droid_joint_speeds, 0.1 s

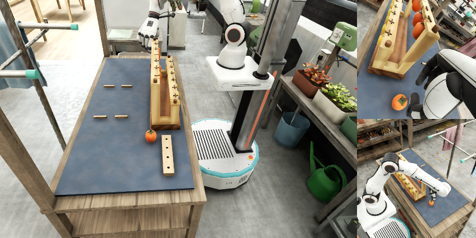R joints 38 25 105 18 79 -147, 508 -188 940, -1 2 -100, 42 91 1, 9, tips 24 45 154, 25 89 157, 9 61 105, -14 57 94, -31 56 84. Torso joints 541. Base. Camera 564 1107 1484, -15 -75 -64, -99 14 6

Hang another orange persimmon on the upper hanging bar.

[0.02, 0.18, -0.02, 0.06, -0.07, -0.28, 0.93, 0.000, 0.000, 0.000, 0.000, 0.000, 0.000, 0.000, 0.000, 0.000, 0.000, 0.000, 0.000, 0.000, 0.000, 0.000, 0.000, 0.000, 0.000, 0.00]
